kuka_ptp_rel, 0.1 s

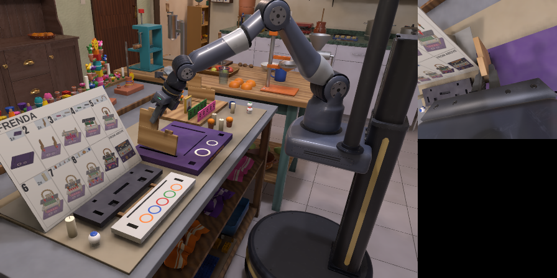R joints -39 52 63 -17 38 50, 601 383 157, 47 14 -87, 3 -99 -14, 10. Torso joints 502. Base. Camera -22 1249 595, 38 -82 -44, -90 -44 4

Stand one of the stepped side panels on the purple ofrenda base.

PTP_REL {A1 -0.01, A2 0.09, A3 0.20, A4 -0.12, A5 -0.28, A6 0.15}
GRIP(0.0)
